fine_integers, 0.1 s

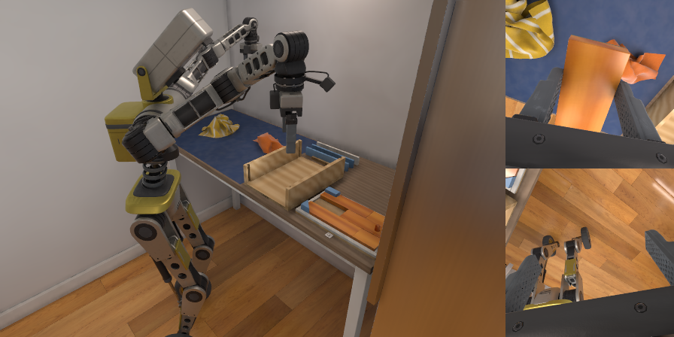R 454 -327 427, 0 0 -100, 0 -100 0, 110. L 347 654 382, -1 0 -100, 83 -56 0, 55. Base. Camera 386 -1031 748, -3 87 -50, 100 1 -4
45364,-32710,42705,31416,0,-4,11000,34676,65406,38228,-27771,-14646,104,5524,0,0,0

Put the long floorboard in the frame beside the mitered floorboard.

45352,-32726,42717,31416,-2,-1,11000,34666,65397,38225,-27774,-14647,98,4526,0,-1,-27
